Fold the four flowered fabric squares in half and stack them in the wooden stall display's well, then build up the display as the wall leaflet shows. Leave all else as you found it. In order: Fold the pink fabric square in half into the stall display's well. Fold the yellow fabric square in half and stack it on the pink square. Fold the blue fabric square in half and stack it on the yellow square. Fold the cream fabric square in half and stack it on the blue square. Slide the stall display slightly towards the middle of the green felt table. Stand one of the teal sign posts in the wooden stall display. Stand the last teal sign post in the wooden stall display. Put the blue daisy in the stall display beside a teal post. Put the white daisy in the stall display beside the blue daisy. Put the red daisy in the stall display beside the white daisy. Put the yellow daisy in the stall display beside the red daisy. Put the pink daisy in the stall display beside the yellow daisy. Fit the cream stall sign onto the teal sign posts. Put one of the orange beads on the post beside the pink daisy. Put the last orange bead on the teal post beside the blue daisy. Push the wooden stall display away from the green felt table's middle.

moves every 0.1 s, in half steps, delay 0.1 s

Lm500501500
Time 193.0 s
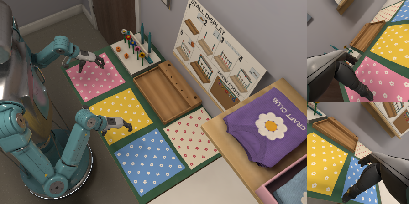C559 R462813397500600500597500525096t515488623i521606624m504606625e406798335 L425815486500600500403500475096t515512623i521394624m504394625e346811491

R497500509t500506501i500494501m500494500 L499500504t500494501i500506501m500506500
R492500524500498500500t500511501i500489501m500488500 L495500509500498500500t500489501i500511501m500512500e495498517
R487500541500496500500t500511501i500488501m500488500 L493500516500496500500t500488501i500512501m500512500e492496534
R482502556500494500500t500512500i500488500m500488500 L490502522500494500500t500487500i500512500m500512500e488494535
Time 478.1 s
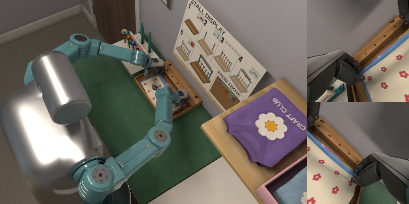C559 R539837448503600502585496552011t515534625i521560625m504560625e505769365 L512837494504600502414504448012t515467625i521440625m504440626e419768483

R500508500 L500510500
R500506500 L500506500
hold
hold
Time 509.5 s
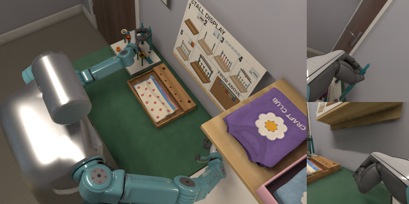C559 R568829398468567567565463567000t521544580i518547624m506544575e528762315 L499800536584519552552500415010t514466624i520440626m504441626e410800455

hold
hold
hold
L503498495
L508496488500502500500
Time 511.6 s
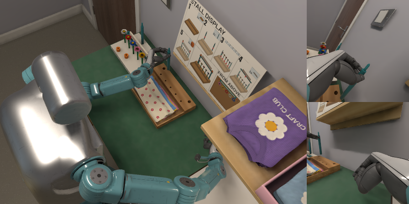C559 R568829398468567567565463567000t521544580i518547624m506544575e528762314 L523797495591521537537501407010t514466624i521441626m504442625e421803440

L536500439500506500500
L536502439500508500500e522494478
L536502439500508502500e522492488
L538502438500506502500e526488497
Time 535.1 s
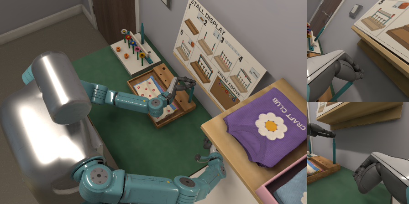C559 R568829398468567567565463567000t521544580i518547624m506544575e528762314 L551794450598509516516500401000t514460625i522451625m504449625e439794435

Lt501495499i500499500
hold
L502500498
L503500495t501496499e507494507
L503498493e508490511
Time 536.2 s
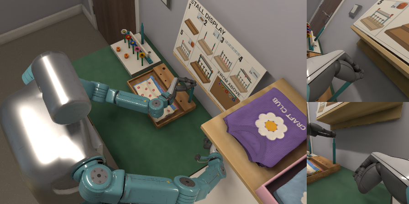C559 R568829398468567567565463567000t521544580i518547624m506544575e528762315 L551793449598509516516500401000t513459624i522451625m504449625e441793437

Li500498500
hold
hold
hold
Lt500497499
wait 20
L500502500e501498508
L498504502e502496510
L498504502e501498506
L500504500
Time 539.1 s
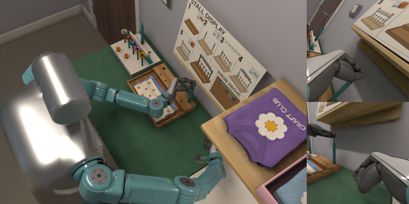C559 R568829398468567567565463567000t521544580i518547624m506544575e528762314 L551794450598509516516500401000t513459624i522451625m504449625e441793438

L500506500
L500506500
L500510500
L500512500
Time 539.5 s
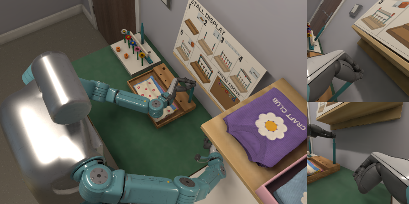C559 R568829398468567567565463567000t521544580i518547624m506544575e528762314 L551794450598508516516500401000t513459624i522451625m504449625e441793438

L500514500
L500516500t501496499
L500518502
L500520502e496508489
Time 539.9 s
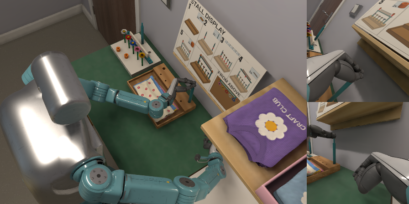C559 R567829398468567567565463567000t521544580i518547624m506544575e528762315 L551795449598508516516500401000t513459624i522451625m504450625e441793437

L500524502e493510485
L498526500e493510485
L498528502e494508489
L498530502e494508489
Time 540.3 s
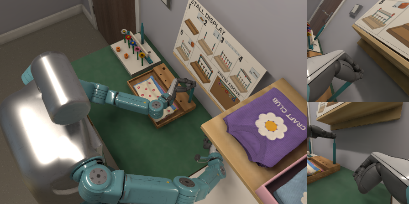C559 R567829398468567567565463567000t521544580i518547624m506544575e528762315 L551795449599507516516501401000t513459624i522451625m504450624e440794435

L499532504e494508489
L502502502500500500500
L500502502498500502500
hold
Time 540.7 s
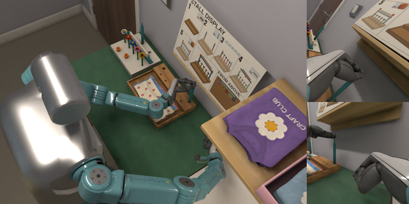C559 R567829398468567567565463567000t521544580i518547624m506544575e528762315 L552795449599506516516501401000t513459624i522451625m504450625e440794434

hold
Lt501497499
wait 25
Lt500497498
hold
Lt501496499i501498500
L496506503499498504500t501496499i501498500e499498508
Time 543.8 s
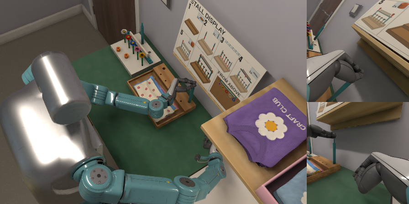C559 R568829398468567567565463567000t521544580i518547624m506544575e528762314 L551795449599507516516500401000t513460623i522451625m504450625e440794434

L494506503e499498514
L494506501i500498500e497498515
L494506501i500498500e496498513
Li500498500e498498511
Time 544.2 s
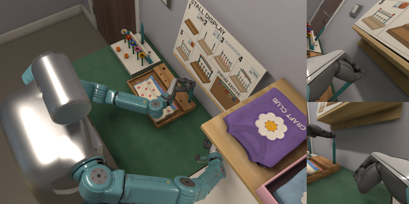C559 R567829398468567567565463567000t521544580i518547624m506544575e528762314 L551795449598508516516500401000t513459624i522451625m504450625e440794436

hold
hold
L498506500
hold
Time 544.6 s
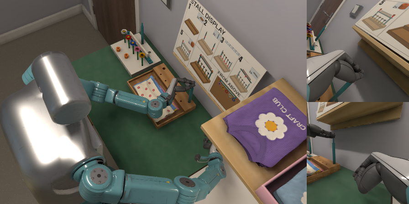C559 R568829398468567567565463567000t521544580i518547624m506544575e528762314 L550795449598508516516500401000t513459624i522451625m504450625e440794437

hold
L500504502i501497500
L500496502t500499499i501494501m500498500
L500488502t500507500i501488502m500491501
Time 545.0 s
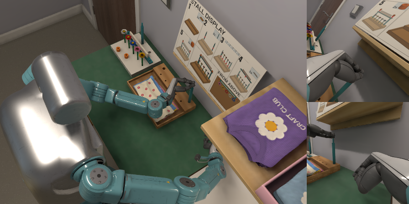C559 R568829398468567567565463567000t521544580i518547624m506544575e528762314 L550794449598508516516500401000t513459624i522451625m504450625e440794437

L498484500t500516500i501481501m500488500
L491486504500498500500t501517500i501481500m500486500
L470492512500494500500t501511500i499487498m500489500
L451496523500492500500
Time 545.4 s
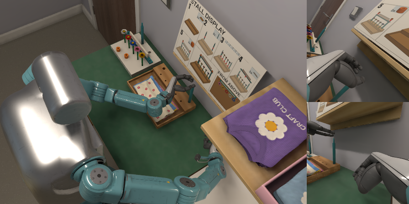C559 R568829398468567567565463567000t521544580i518547624m506544575e528762314 L549792450598509517517500402024t514474624i523434626m504436625e439794438

L445498534500492502500t501501501i499498500
L447500546500490502500
L449504558498490500500i500501500e458508536
L447506566498490500500t500499500e454506541
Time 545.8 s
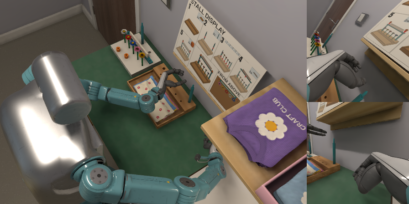C559 R568829398468567567565463567000t521544580i518547624m506544575e528762314 L539791457597510523523500403031t514476624i522430626m504431625e431798442

L444510571500492500500e450506541
L444512575500492502500t500499500i499501500e446512528
L445514577500490502500e446514516
L445514579500490502500e448510515
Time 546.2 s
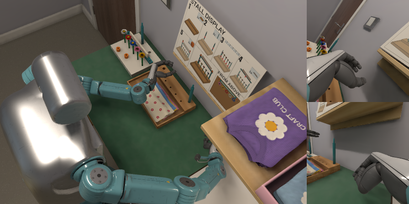C559 R568829398468567567565463567000t521544580i518547624m506544575e528762314 L525794474595511529530500404029t515475624i521431626m504431625e420800450

L447516579500490500500e451510509
L447516580500490500500e452508506
L447516580500490500500e457510499
L447514580500490502500e460510495
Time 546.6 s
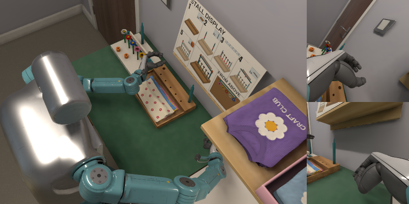C559 R568829398468567567565463567000t521544580i518547624m506544575e528762315 L514797491593512536536500407029t515475624i521432626m504431625e410802452

L449516578498490502500e466510492
L449516578500490500500e470510489
L449518580500490500500e475510486
L449518580500492502500e480506489
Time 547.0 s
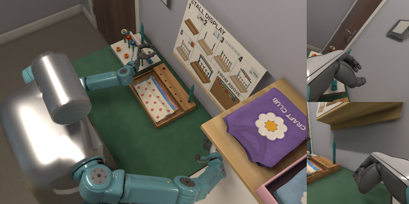C559 R568829398468567567565463567000t521544580i518547624m506544575e528762314 L504800506590513541542500409029t515475624i521432626m504431625e402804451

L451518576498492502500e488506488
L452516574498490500500e494506487
L457516569500492500500e499504492
L461514564500492502500e501502496
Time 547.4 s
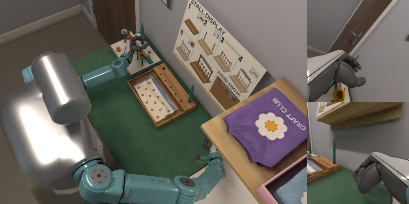C559 R568829398468567567565463567000t521544580i518547624m506544575e528762314 L493804524587514547547499412029t515475624i521432626m504431625e399805449

L463512557500492502500e506502497
L467510553500494500500e505498503
L472508550500496500500e507496505
L478506547e511496506
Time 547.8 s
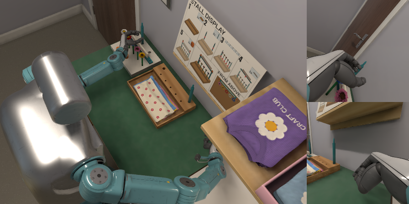C559 R568829398468567567565463567000t521544580i518547624m506544575e528762314 L485806536585514551551500414029t515475624i521432626m504431625e399805449

L487506543e514496510
L495506540e518494511
L496504533e522494508
R500500500 L499502527e519494505
